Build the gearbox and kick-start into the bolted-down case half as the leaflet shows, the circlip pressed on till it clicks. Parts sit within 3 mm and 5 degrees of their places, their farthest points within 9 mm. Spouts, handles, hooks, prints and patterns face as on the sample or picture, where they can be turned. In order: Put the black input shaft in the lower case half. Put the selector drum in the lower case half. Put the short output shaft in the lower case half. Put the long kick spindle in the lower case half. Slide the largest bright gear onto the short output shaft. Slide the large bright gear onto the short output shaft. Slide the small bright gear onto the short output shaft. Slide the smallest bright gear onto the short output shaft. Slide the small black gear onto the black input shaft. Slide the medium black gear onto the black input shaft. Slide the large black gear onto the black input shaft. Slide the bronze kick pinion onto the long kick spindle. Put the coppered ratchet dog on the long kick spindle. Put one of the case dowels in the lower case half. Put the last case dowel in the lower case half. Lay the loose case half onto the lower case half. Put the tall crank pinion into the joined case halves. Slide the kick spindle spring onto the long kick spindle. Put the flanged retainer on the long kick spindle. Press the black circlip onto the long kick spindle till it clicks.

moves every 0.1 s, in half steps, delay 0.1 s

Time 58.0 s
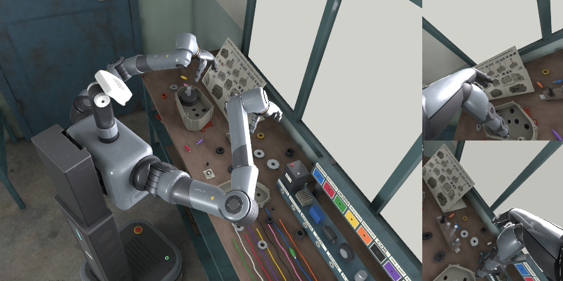C549 R559739484500600501568500573096t517487622i529606624m506607625r482607621e530723381 L505744562500600501432501427096t517513622i529394623m506393625r482393621e412744563

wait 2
Lr501511502
Lr504542495
Lr505564468
Lr504554450
Lr501527455
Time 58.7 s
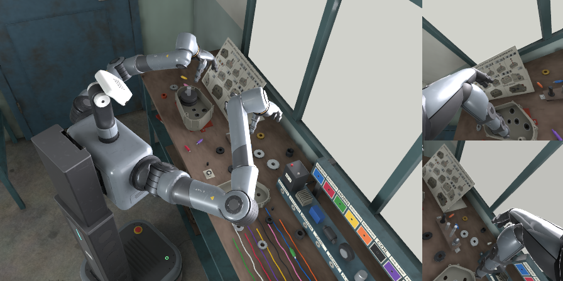C549 R559739484500600501568500573096t517487622i529606624m506607625r482607621e530723381 L505744562500600501432501427096t517513622i529394623m506393625r487447606e412744563

hold
Lr500501492
Lr500499494
L507506495500504500500t500494502i499506501m500506500
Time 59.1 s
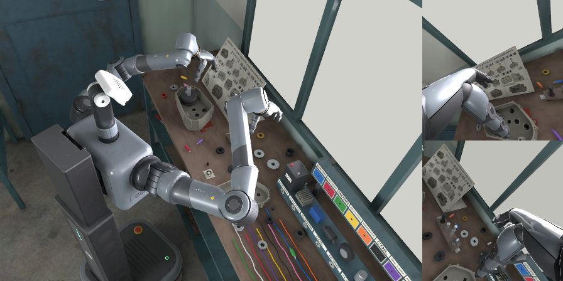C549 R559739484500600501568500573096t517487622i529606624m506607625r482607621e530723381 L505744562500600501432501427096t517513622i529394623m506393625r487461571e412744563

L519514488500512500500t500489502i499511501m500512500r500499497
L532524480500520500500t500488502i499511501m500512500
L543534473502526498500t500488500i499512500m500512500
L550540466502530498500t500490500i499512500m500512500
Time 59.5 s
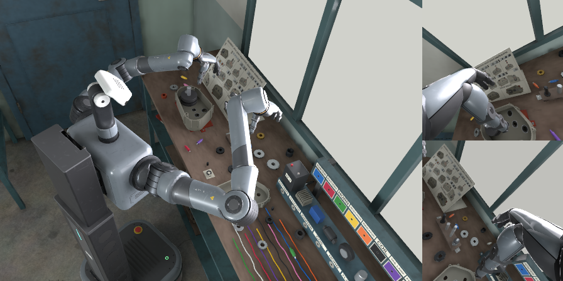C549 R559739484500600501568500573096t517487622i529606624m506607625r482607621e530724381 L510748559500600501424501435080t517502624i528405625m506404625r487460567e415747562

L552540465500532498500t500491500i499511500m500512500
L554540465500534498500t500489500i499511500m500512500
L554540467500534498500t500489500i499512500m500512500
L552540465502532496500t500491500i499512500m500512500
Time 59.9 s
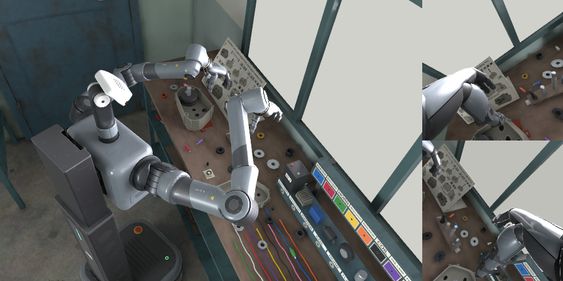C549 R559739484500600501568500573096t517487622i529606624m506607625r482607621e530724381 L522757551501600501410502456054t517490624i527419625m506419625r487460567e421751559

L552540465502532496500t500491500i500505500m500510500
L550540468500530498500t500491500i499506500m500505500
L549538468500530498500t500498499
L541532473500526496500t501488497i499510498m500507498r500500498
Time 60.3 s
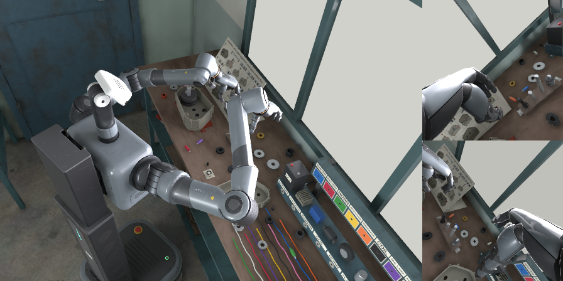C549 R559739484500600501568500573096t517487622i529606624m506607625r482607621e530724381 L534766544503600501402503479033t517479624i526429625m506430625r487460567e427754555

L534526478500520498500t500497500i500501500m500501500r500501500
L522518485500514498500t500492499i500503499m500503499r500500499
L515510490500510498500t501487497i500505499m500505498r500500497
L507506495t499502500i500498500m500498500r500500501
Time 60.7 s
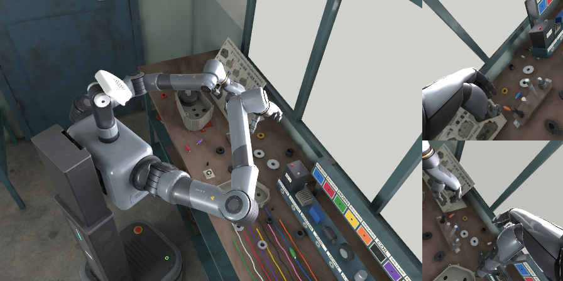C549 R559739484500600501568500573096t517487622i529606624m506607625r482607621e530724381 L541771540504600501400504493023t517473623i525434624m506433624r487460566e431755552

Lt499505501m500497501
hold
hold
hold
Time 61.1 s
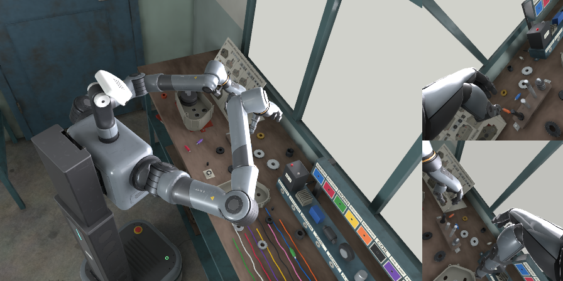C549 R559739484500600501568500573096t517487622i529606624m506607625r482607621e530724381 L542772539504600501400505494026t516474623i525432624m506431624r487460567e431756552

L500520500500502500500
L500540498e490512503
L502550498e490518501
L500554500
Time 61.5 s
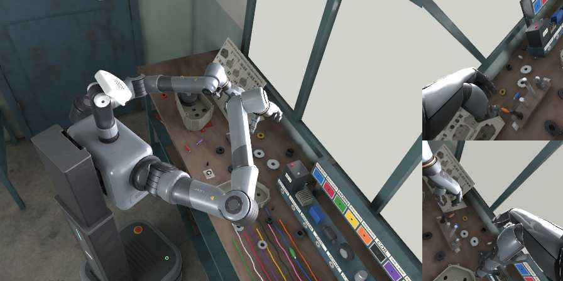C549 R559739484500600501568500573096t517487622i529606624m506607625r482607621e530723381 L542777539504600501400504495027t516475623i525431624m506431624r487460567e430758553

L500550498
L500538498500500498500
L500524498
L500514500
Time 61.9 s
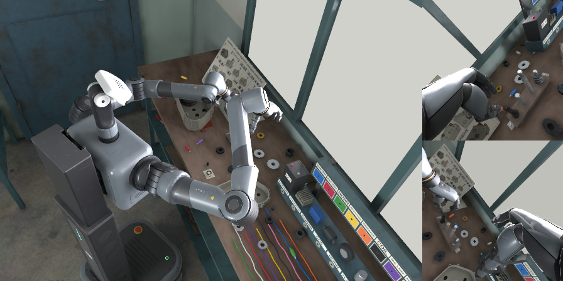C549 R559739484500600501568500573096t517487622i529606624m506607625r482607621e530724381 L542787539505600500400505495027t516475623i525431624m506431624r487460567e428763552

L500506500
hold
L500500500
hold
hold
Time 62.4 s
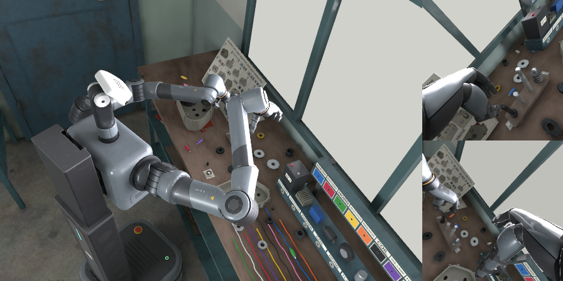C549 R559739484500600501568500573096t517487622i529606624m506607625r482607621e530724381 L542789539505600500400505495027t516475623i525431624m506431624r487460567e428763552

L498520500
L498540500500498500500
L498542500
L498534500
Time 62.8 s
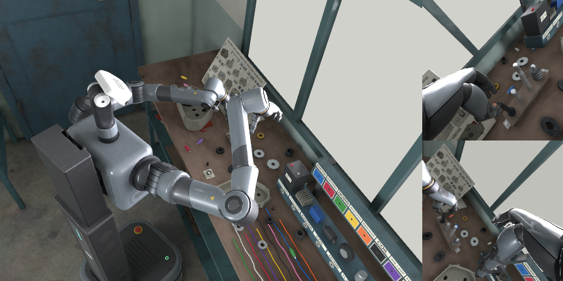C549 R559739484500600501568500573096t517487622i529606624m506607625r482607621e530724381 L542795539505600500400505494027t516475623i525431624m506431624r487460567e427766551

L500526498
L500520498
L500514500
L500510500
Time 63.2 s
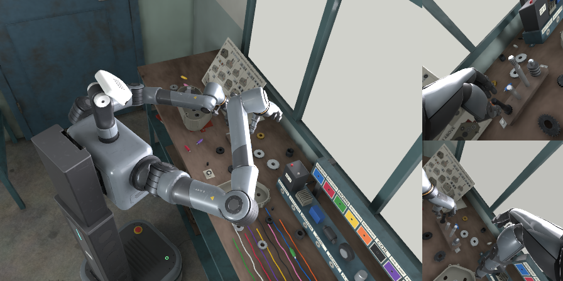C549 R559739484500600501568500573096t517487622i529606624m506607625r482607621e530724381 L542800539505600500400505494027t516475623i525431624m506431624r487460567e427769551

hold
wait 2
Lt500495500i500504500m500505500
hold
hold
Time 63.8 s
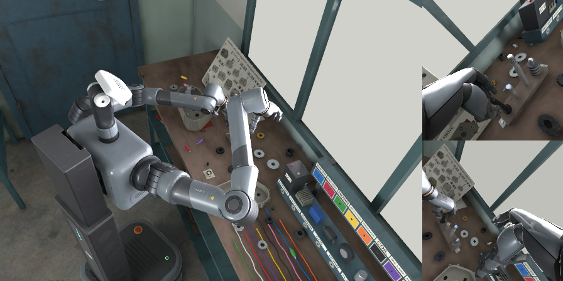C549 R559739484500600501568500573096t517487622i529606624m506607625r482607621e530724381 L542800539505600500400505494024t516473623i525433624m506433624r487460567e427769551

Lt500496500i500504500m500505500
Lt500497500i500504500m500505500
Lt500497500
Lt500496500i500504500m500505500
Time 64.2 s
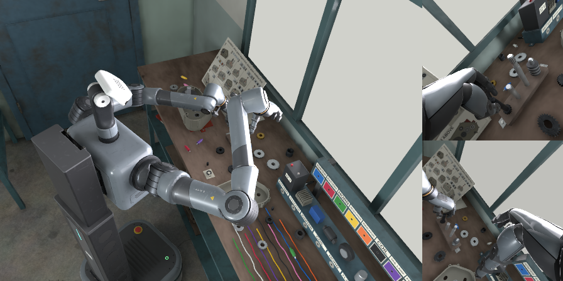C549 R559739484500600501568500573096t517487622i529606624m506607625r482607621e530724381 L542800539505600500400505494013t516469623i525438624m506439624r487460567e427769551

Lt500496500i500504500m500505500
Lt500496500i500504500m500505500
Lt500501500i500504500m500499500
Lt501495499i500501500m500502499r500500499
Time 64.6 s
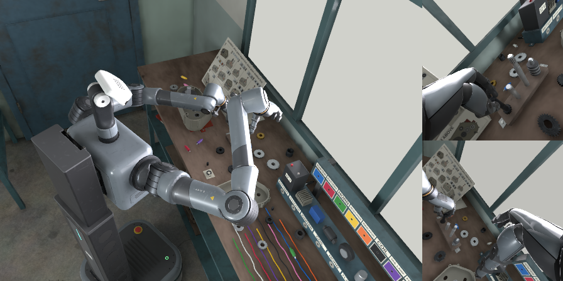C549 R559739484500600501568500573096t517487622i529606624m506607625r482607621e530724381 L542800539505600500400505494008t516467624i525441625m506443625r487460567e427769551

Lt501488496i500504498m500505497r500500498
Lt502482494i500505497m500508496r500500497
Lt501487496i500505498m500506497r500500497
L500496500i499506498m500507497r500500497
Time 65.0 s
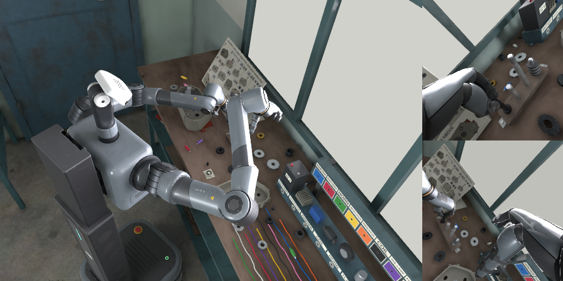C549 R559739484500600501568500573096t517487622i529606624m506607625r482607621e530724381 L542800539505600500400505494006t517464623i525441624m506443624r487460565e427769551

L500478500r500500497
L496456502r500500497
L484436514t502486496i499507498m500507497r500500497
L467426528t502485495i499508498r500500497
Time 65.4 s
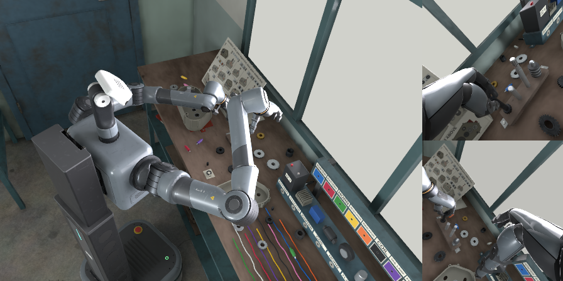C549 R559739484500600501568500573096t517487622i529606624m506607625r482607621e530724381 L541794539505600500400505494006t517465623i525441624m506443624r487460561e426766552

L447438545t502484494i499509497m500508496
L433452559t502483494m500509496r500499498e442480535
L427462563500500502500e434480534
L427462563
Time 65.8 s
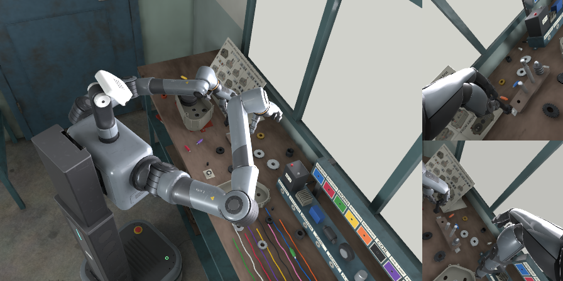C549 R559739484500600501568500573096t517487622i529606624m506607625r482607621e530723381 L529782550505600501400505494005t517464623i525442625m506443624r487460558e414762559

L429464563r500499499
L429468561
L425478563
L425490565r500499499
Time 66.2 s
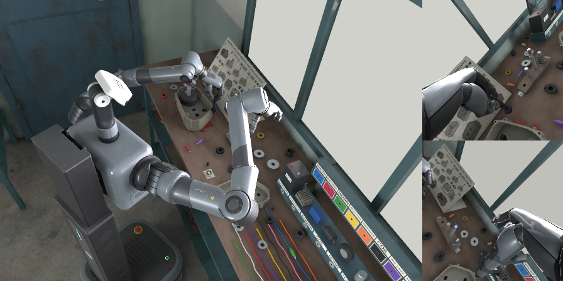C549 R559739484500600501568500573096t517487622i529606624m506607625r482607621e530724381 L513775564505600501400505494005t517464623i525442625m506444624r487458557e399759564

L431498563
L438504556
L449504544500500500500
L460502533
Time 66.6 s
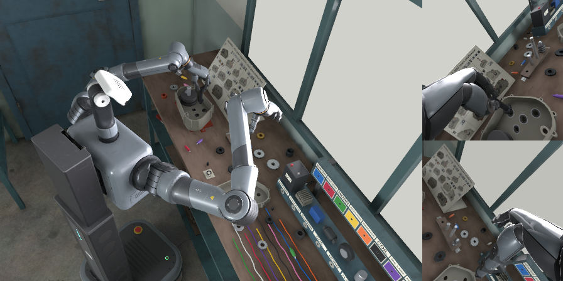C549 R559739484500600501568500573096t517487622i529606624m506607625r482607621e530724381 L498775577505600501400505494005t517464623i525442625m506444624r486458556e387759564

L474502521
L485502512
L493498507
hold
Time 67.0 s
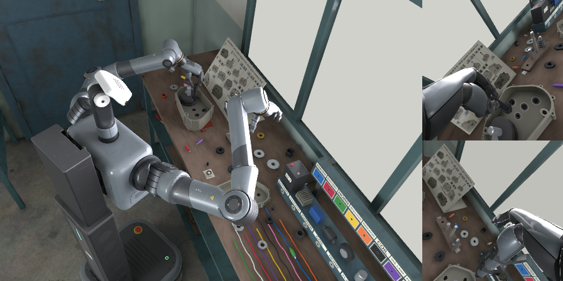C549 R559739484500600501568500573096t517487622i529606624m506607625r482607621e530724381 L493776581505600501400505494005t517464623i525442625m506444624r486458556e383759564

hold
hold
hold
L498522498
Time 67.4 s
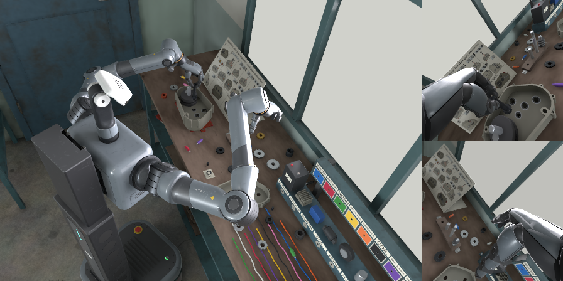C549 R559739484500600501568500573096t517487622i529606624m506607625r482607621e530724381 L493776582505600501400505494005t517464623i525442625m506444624r486458556e383759564

L498544496500500498500
L498552498500500496500
L498546500
L498534498
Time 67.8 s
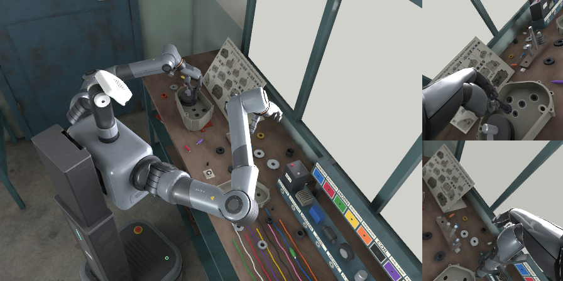C549 R559739484500600501568500573096t517487622i529606624m506607625r482607621e530724381 L493785581506600501400506494005t517464623i525442625m506444624r486458556e381764562

L500518498
L500510500
L500508500
hold
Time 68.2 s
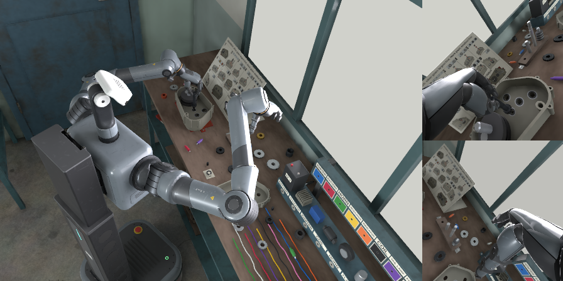C549 R559739484500600501568500573096t517487622i529606624m506607625r482607621e530724381 L493789581507600501400507494005t517464623i525442625m506444624r486458556e380765562

hold
hold
hold
hold
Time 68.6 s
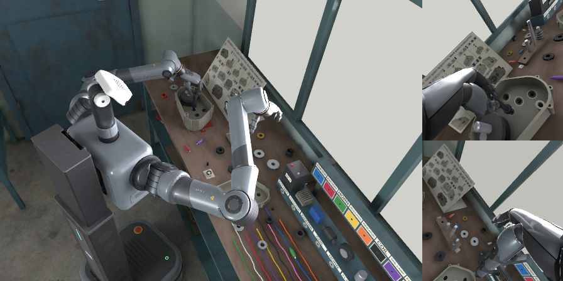C549 R559739484500600501568500573096t517487622i529606624m506607625r482607621e530724381 L493790581507600501400507494005t517464623i525442625m506444624r486458556e380765562

L500500500
L500502500
L500504500498500498500
L498504498
L498506498t501484494i499509496
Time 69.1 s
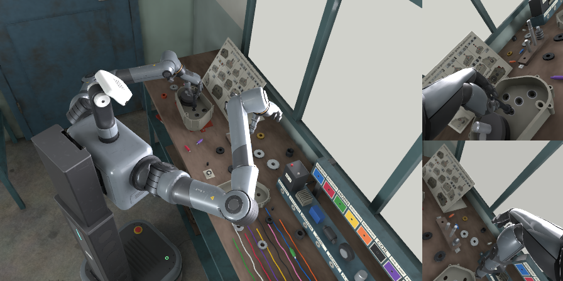C549 R559739484500600501568500573096t517487622i529606624m506607625r482607621e530724381 L493791581507600500400507494005t517464623i525442625m506444624r486458556e380766562

L500508500e496496500
L500510500
L500508500
L498510498
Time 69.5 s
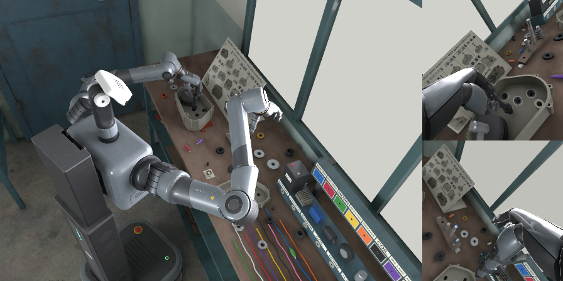C549 R559739484500600501568500573096t517487622i529606624m506607625r482607621e530723381 L493792581508600500400508494005t516464623i525442624m506444624r486458556e379766562

L500498500
hold
hold
hold
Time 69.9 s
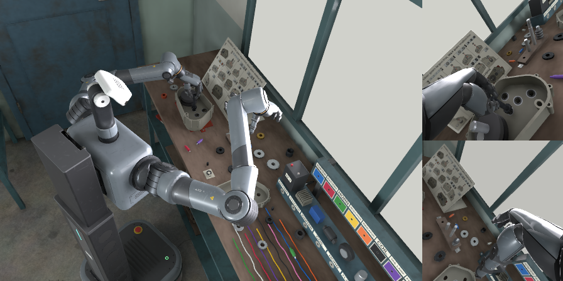C549 R559739484500600501568500573096t517487622i529606624m506607625r482607621e530723381 L493792581507600500400507494005t516464623i525442624m506444624r486458556e380766562

L498498498
hold
L500494500
L500486500
